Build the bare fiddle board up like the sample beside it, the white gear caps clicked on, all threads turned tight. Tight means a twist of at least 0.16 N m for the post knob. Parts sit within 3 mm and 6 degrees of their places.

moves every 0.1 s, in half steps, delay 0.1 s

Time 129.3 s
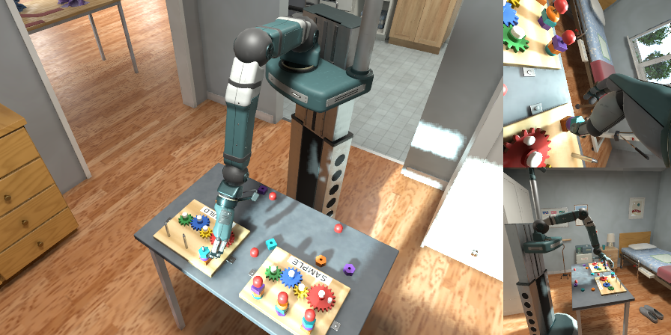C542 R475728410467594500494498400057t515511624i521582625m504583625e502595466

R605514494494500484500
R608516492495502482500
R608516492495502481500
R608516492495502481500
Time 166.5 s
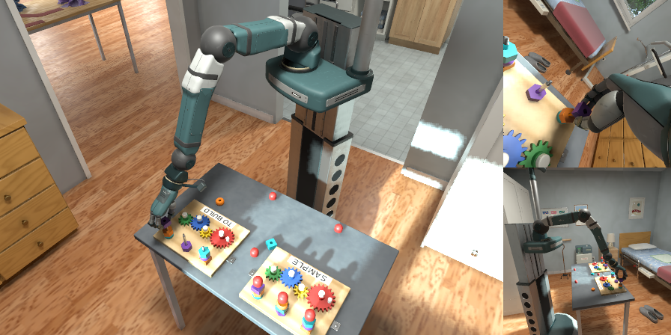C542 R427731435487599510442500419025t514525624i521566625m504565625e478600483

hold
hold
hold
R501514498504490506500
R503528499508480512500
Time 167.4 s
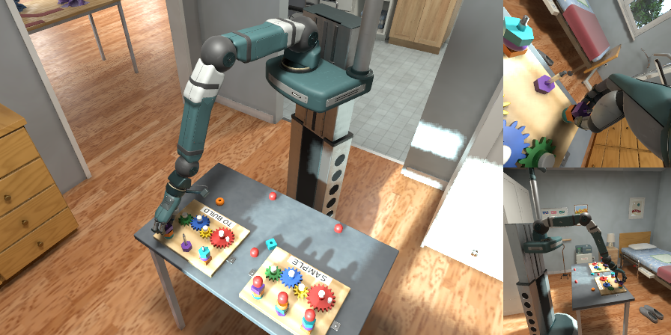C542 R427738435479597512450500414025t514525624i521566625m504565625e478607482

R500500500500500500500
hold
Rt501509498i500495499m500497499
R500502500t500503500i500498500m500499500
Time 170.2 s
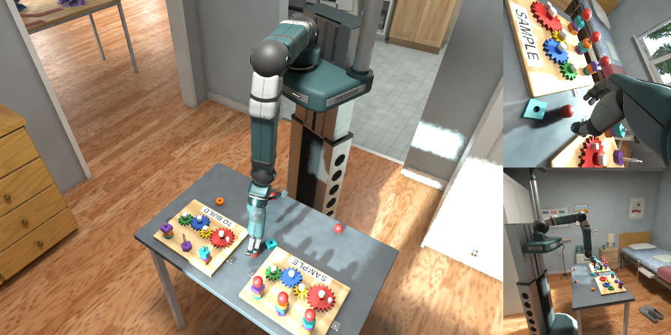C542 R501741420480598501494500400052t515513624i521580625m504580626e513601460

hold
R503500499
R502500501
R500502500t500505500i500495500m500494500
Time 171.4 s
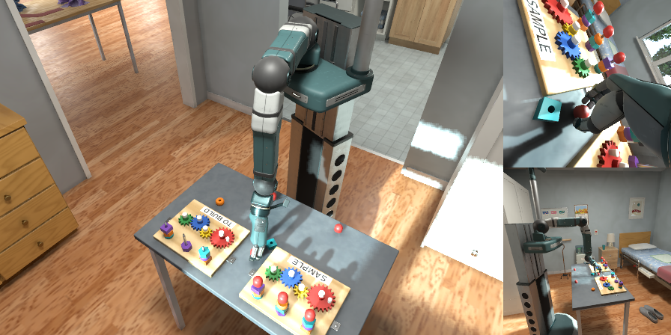C542 R502750420480598501495500400031t515522624i521569625m504567626e514611459

Rt500504500i500495500m500494500
Rt499500500i500495500m500499499
Ri500495500
Rt500503500i500499500m500497499
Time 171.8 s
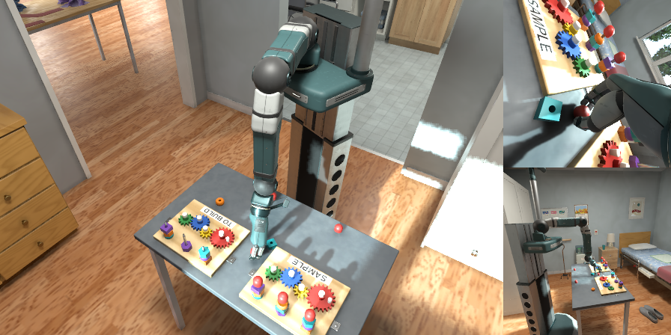C542 R502751420480598501495500400024t515524625i521564626m504562626e514611459

Rt501508499i500498499m500496499
Rt501511498i500497498m500495499
R497488501
R496474500t501510498i500495499m500495499
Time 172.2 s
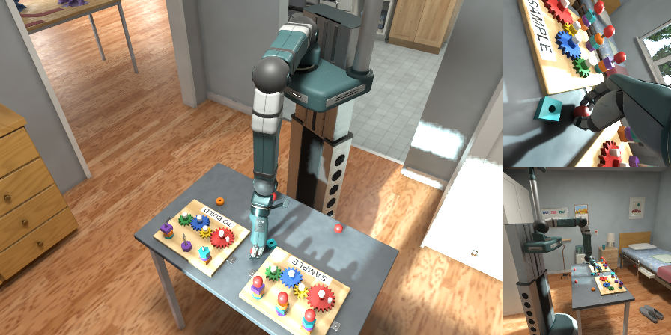C542 R502751420480598501495500400023t515524625i521563625m504562626e514611459

R482458496500504500500
R465448491500508500500m500494498
R442446488500512500500t500510498
R422446484500514500500
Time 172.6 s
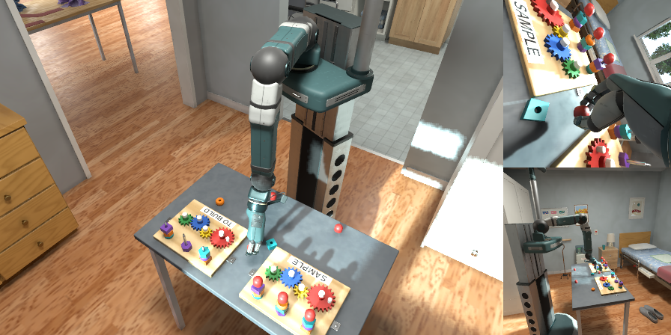C542 R499743419480598501492500400022t516525625i521562625m504562626e512603460

R410448481500516500500
R408450482502516501500
R407452483502514501500
R408452482500514500500t500511497i499494498
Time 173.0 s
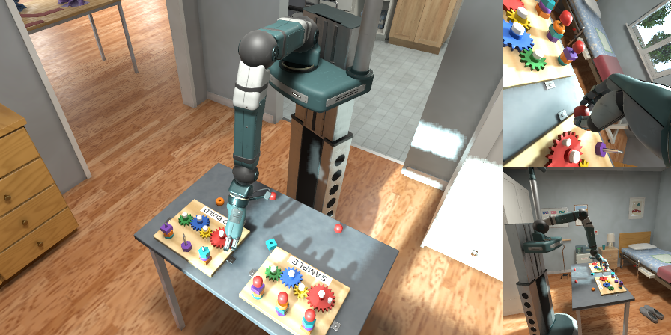C542 R482732415480598504481500402022t516525625i521562625m503561626e504595465

R419462485500512500500t500512497
R434474486500510500500m501494497
R457496492500506500500
R475510498
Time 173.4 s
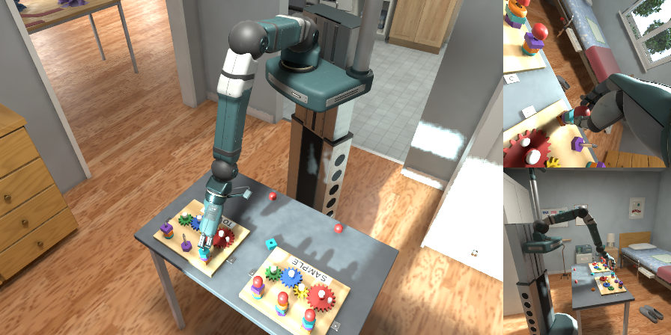C542 R465724411481598506473500404022t516525624i521562625m504561626e498592469

R489510500
hold
hold
R499500502
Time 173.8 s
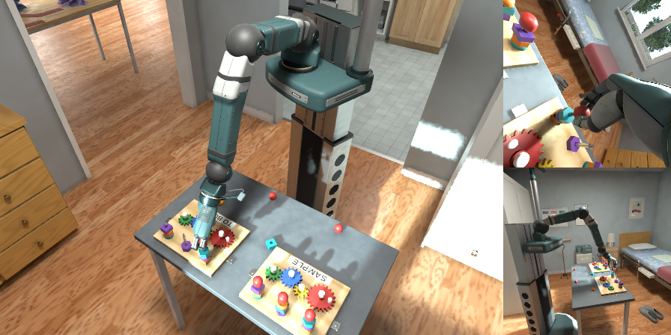C542 R462725411481598506472500404022t516525624i521562625m504561626e497594469

hold
R500504500
R501506498
R499512497
R501518498
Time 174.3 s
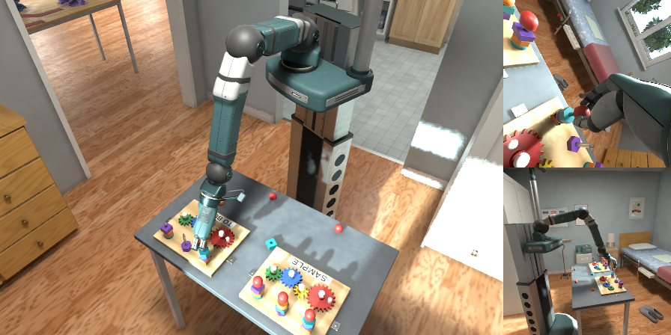C542 R462726411481598506472500404022t516525624i521562625m504561626e497594469

R500514500
R500504500
hold
hold
R500502500
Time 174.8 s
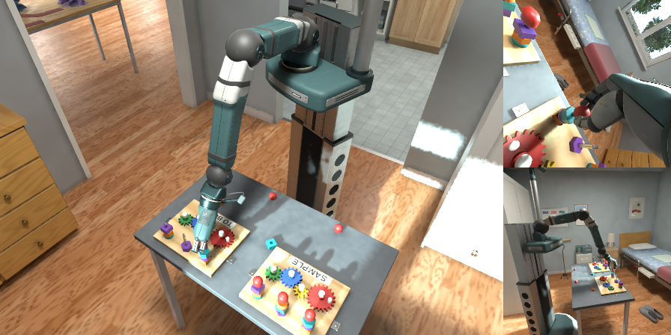C542 R462729410481598506472500404022t516525624i521562625m504561626e497597469

R500506500499504497500t499510498i500495499
R496504500500524480500i500496499
R491504500502548461500t500509498
R487504501503570447500
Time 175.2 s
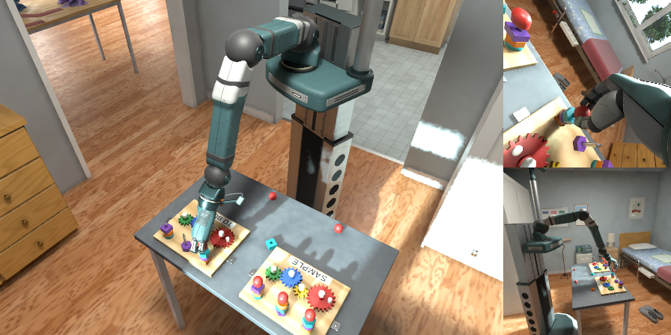C542 R462729410490599507461503408022t514524624i521562625m504561625e496597469

R486504503505584443500i500497499
R488504503507592444500m500494498
R489502506509594449500
R491504507514596454500t501509499
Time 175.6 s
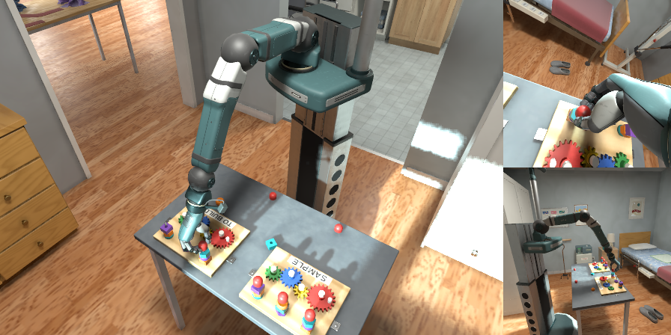C542 R461729410534594503421530446023t514524624i521561625m504562625e493600470

R495506507518598458500
R499508508523600462500
R501506507524602469500
R508506508518602479500i500499500
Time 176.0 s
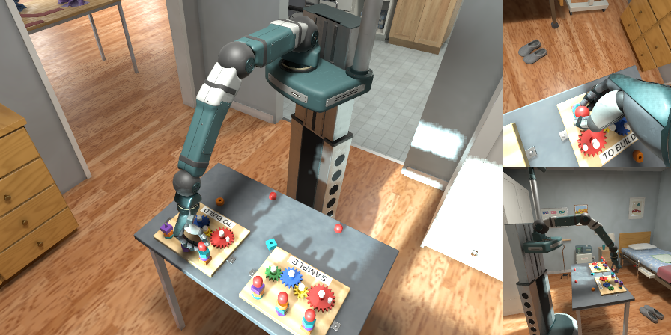C542 R459729411555582482419557512023t515523625i521561625m504562625e491606471

R509504508508606491500
R512504507503608497500
R515504505500608500500
R514504502500608500500
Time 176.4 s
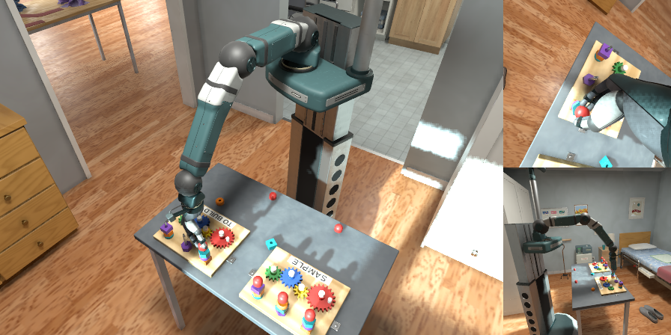C542 R459729413534580450455560566023t514523625i521561625m503562625e491605470

R516504498500608500500
R515504496500606500500
R514504493500600500500
R508504491500564500500t502510498
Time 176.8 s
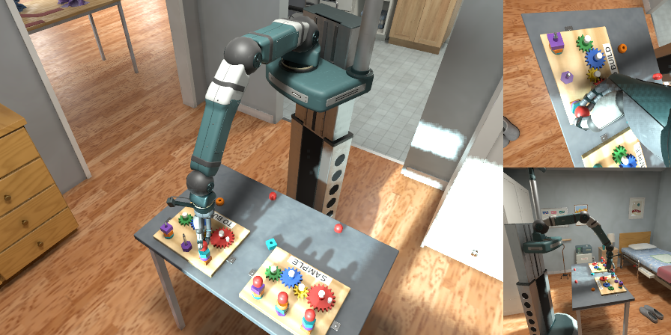C542 R461729413490580441514560579023t515523625i521562625m503562625e495602468

R501504492499526502500
hold
hold
R497504492499496502500t501507499m501495499
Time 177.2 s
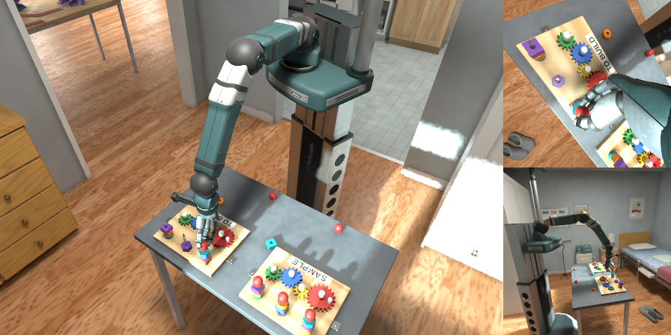C542 R461729413478580445530559575023t515524625i522562625m503562625e497602467

R497506492497490501500t500502500i500499500m500498500
R494506493497470501500t500499500i500501500m500501500
R490504493497444501500t500497500i500503500m500503500
R486504492500414500500t499495500i500505500m500506500
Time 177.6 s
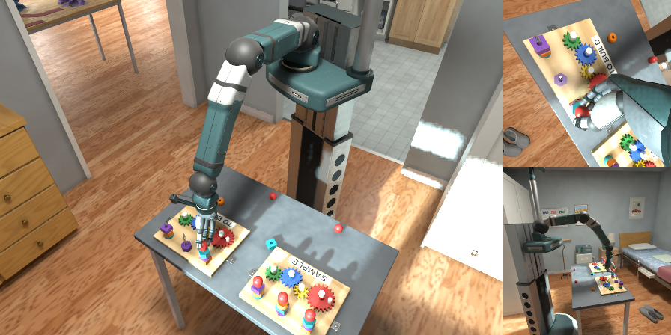C542 R461730413486580442519560578026t516522625i522564626m503563625e496602468

R484502491498390499500t499495499i500508499m500510499
R487500490497380501500t500500499i499508499m501509499
R489498491497378501500t500503499i499504500m501505500
R491500490500378500500m501500501
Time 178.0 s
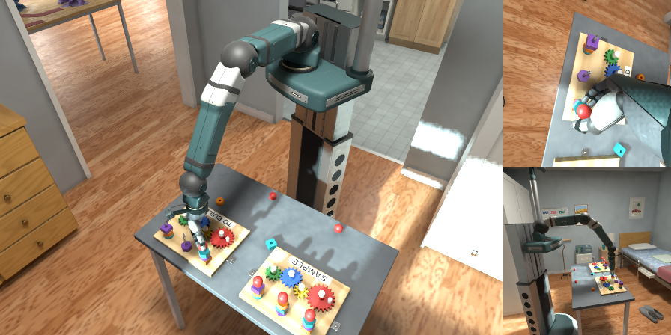C542 R460730412531580449459560569039t515519624i521572625m504573625e493605469

R495500487500378500500
R497500486500378500500m500498500
R499500487497378501500
R504500486497378501500
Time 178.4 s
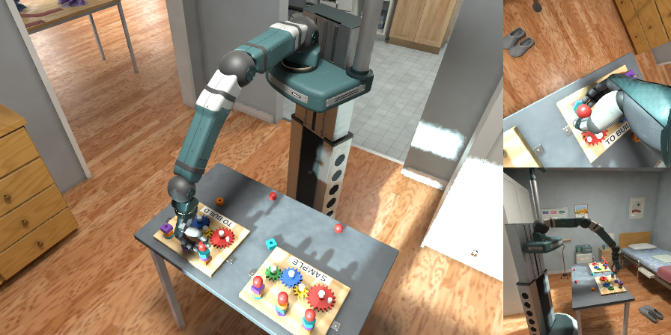C542 R460730411560580491421560512036t515521624i521572625m504572626e491612470

R506500487500378500500
R509500489500378500500
R510500491500378500500
R513500495500380500500
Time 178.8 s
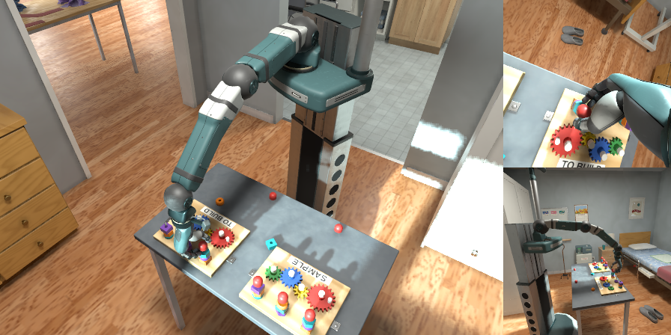C542 R461730410545580540441560447035t515521624i521572625m504572625e493621469

R514500497500380500500
R515500500500378500500
R514500504500378500500
R513500506500378500500
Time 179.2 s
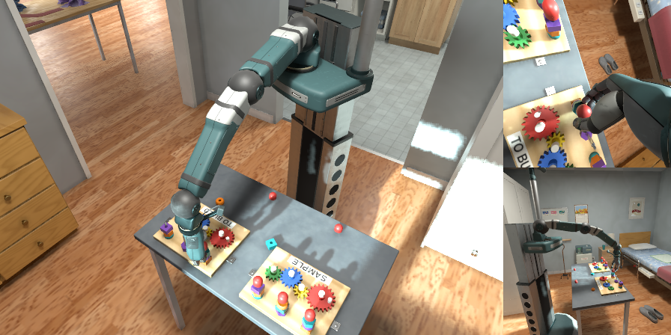C542 R462730410498580560503560420035t515521624i521572625m504572625e496624467

R511500509500378500500
R509498510500378500500
R507498514500380500500
R503500514500378500500
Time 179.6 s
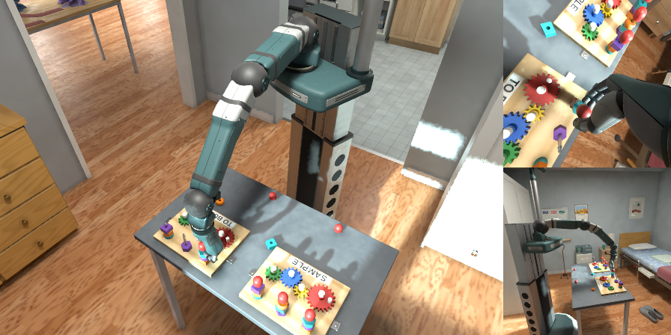C542 R463730411452580536563560451035t515521624i521572625m504572625e499617465

R500500515500378500500
R498500514503378499500
R494498513503378499500
R491500511500380500500
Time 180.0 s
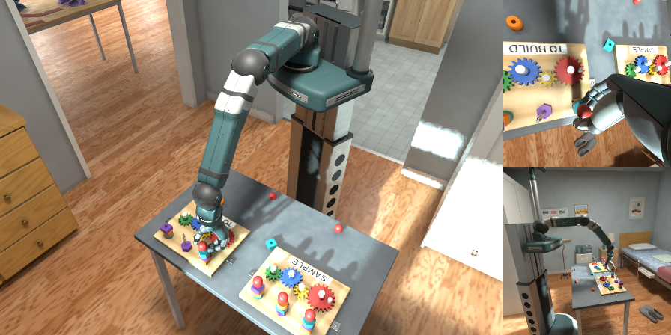C542 R462730412441580487578560518035t515521624i521572625m504572625e500608465

R491500511500388500500
R495500507500426500500
hold
hold
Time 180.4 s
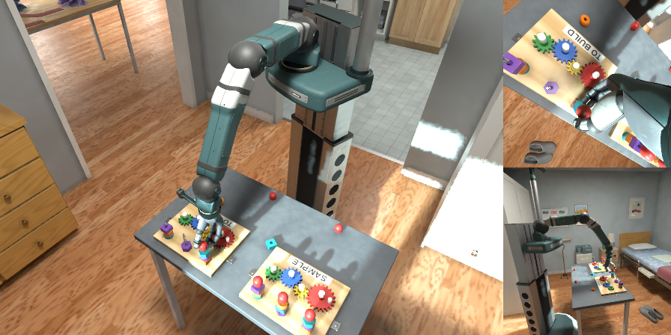C542 R461730413461580454551560561035t515521624i521572625m504572625e498603466

hold
R500500500500502500500t500504500i500495500m500495500
R500500500500506500500
R500502500500514500500t500504500i500495500m500495500
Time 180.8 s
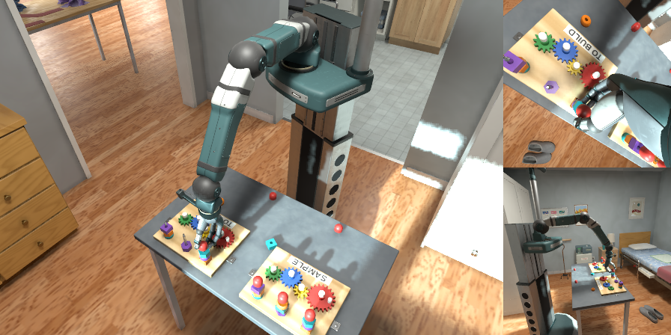C542 R461730413461580454552560561031t515523624i521570625m504569625e498603466

R503502499500524500500t500499500i500495500m500495500
R504500495500546500500i500495500m500500499
R505498493500570500500t500502500i500499500m500499500
R507498490500592500500t500507499i500497499m500498499
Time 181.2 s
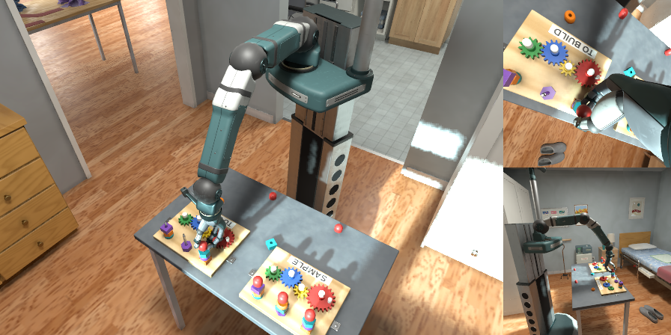C542 R462730413451580466565560546028t515523624i521566626m504567625e499605466

R506500487500608500500t501510498i500495498m500496499
R504500486500616500500
R501500487500618500500t501506499i500496499m500497499
R497500486500618500500
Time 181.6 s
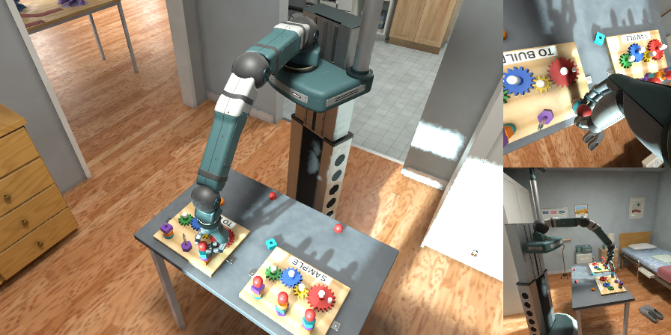C542 R462730412441580510579560487026t515525624i521566625m504567625e500610464

R495500487499620502500t501506499
R492500488497620501500
R491500490499620502500
R488500493500618500500t501508499
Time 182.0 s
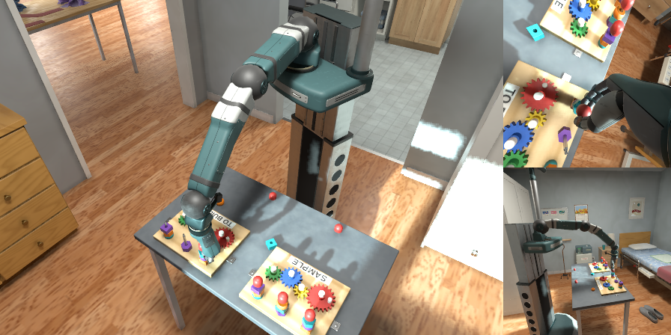C542 R462730411469580551541560432026t515525624i521565625m504567625e499619465

R487500494500618500500t501509498i499495499m500496499
R486498498499618502500t501510498
R487498501499618502500t501511497i499493498m500495498
R486500503499618502500t501511498
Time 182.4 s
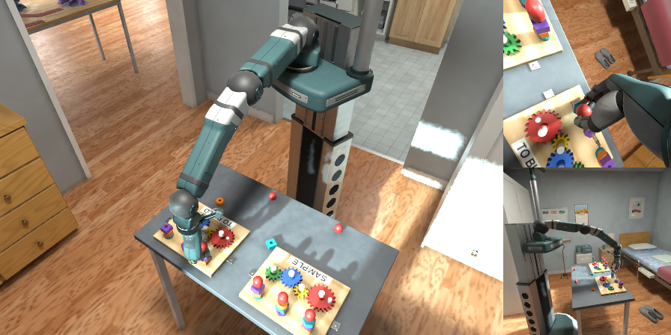C542 R462730410518580558476560424026t515525624i521566626m504567626e496625467

R487500505500620500500t501509498
R490498509500618500500t501511498m500495499
R491498511500618500500t502511498
R493498512500618500500t502510498i500495499m500496499
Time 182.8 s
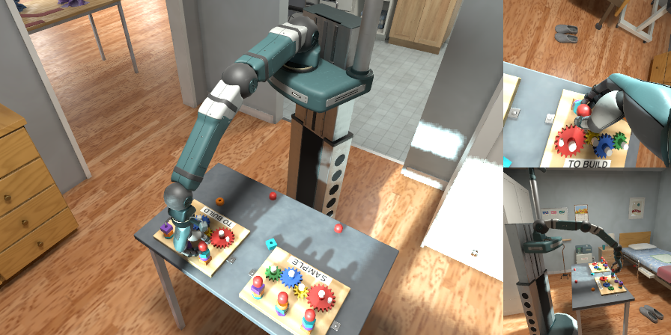C542 R461730410555580524427560468025t515525624i521565625m504566625e492620469

R496498514500618500500t502508498
R500500515500620500500i500496499
R503500514500618500500t501509498i500495498
R505498513500618500500t501508499i500495499
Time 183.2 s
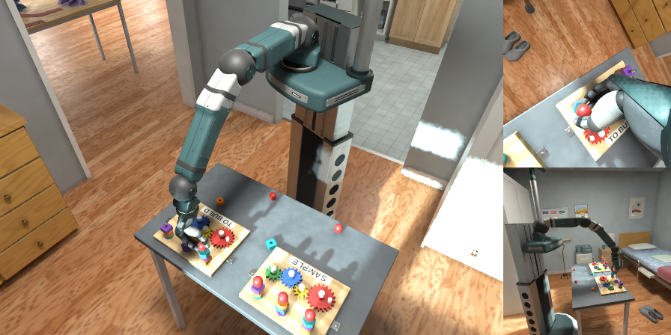C542 R460730411554580474428560535026t515525624i521565625m504566626e491611470

R509498510500618500500
R509498508501618498500t502510498
R512498507501620498500t502508498
R514500504500620500500
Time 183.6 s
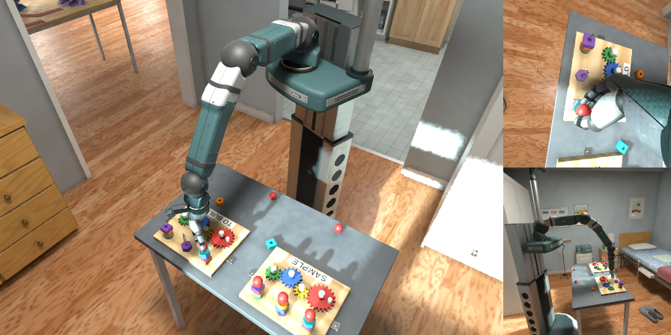C542 R460730412516580442479560577025t515525624i522565626m504567626e493604469

R513500501500612500500
R508498501501570498500
R502498501501528498500t501508498i499494498
Rt501507499i499495499
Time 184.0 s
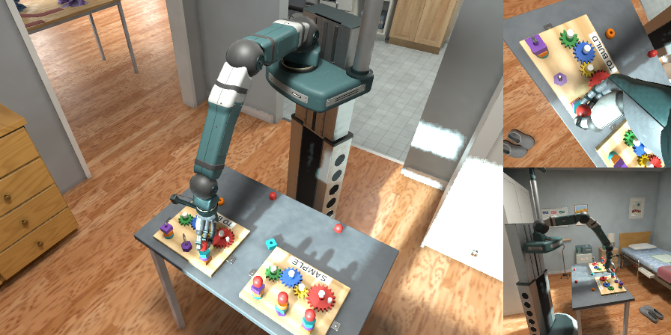C542 R461730412479580444529560575025t516525624i522565626m504567626e496603467

R500498500500500500500
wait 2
Rt501509498i500494498
Rt501510498m501495498
R500498500t501511498i499493498m501494498
Rt501509498i499494498m500495498
Rt501507499i499495499
hold
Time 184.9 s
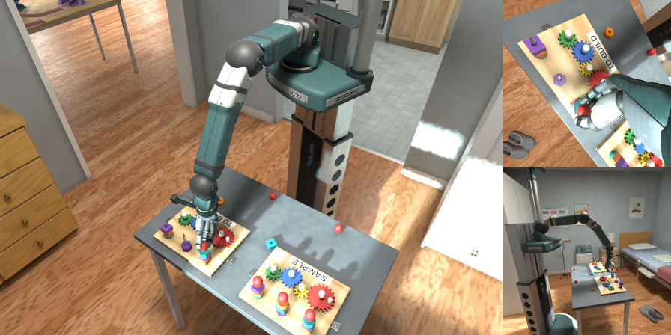C542 R461730412478580444529560575025t515526624i521566625m504567626e497603467

Rt500503499i500497499m500497499
R500496500500498500500t500501500i500499500m501500500
R497496501500482500500t500498500i500502500m501502500
R496498500500458500500t500496500i500504500m500504500
R491498500500430500500t500495500
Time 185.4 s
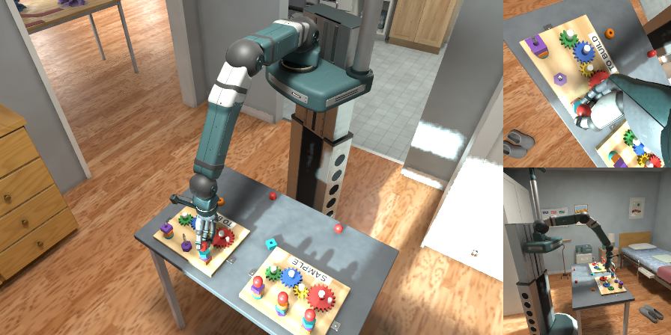C542 R461730412481580443525560576028t515525625i521568626m504569626e496603467

R487500499500402500500t500497500
R486500496500386500500i500501500m500501500
R488500493500380500500i500501500m500501500
R490500489500378500500t500501500
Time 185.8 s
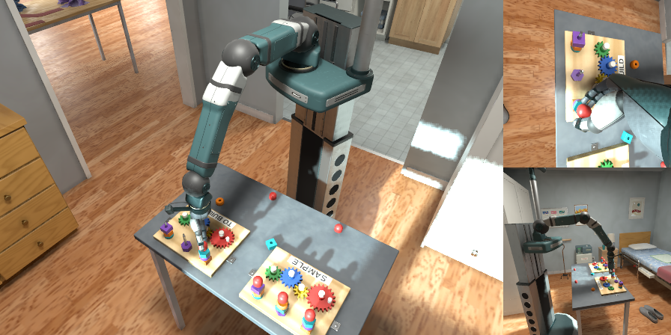C542 R460730412519580443475560576035t515521625i521571626m504571626e493604469

R494502489500378500500
R497500488500378500500
R499500487500378500500
R501500487497378501500
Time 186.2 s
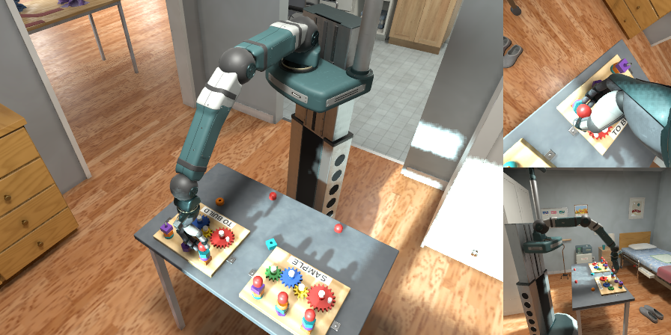C542 R460730411556580479426560529035t515522625i521571626m504572626e491610470

R506500487497378501500
R507500488500380500500
R511500490500380500500
R512500492500378500500
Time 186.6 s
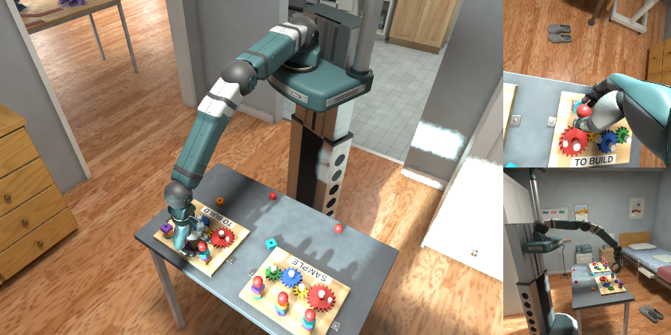C542 R461730410553580529430560461035t515522625i521571626m504572626e492619469

R512500497500378500500
R513500499500378500500
R514500502500378500500
R514498504500378500500
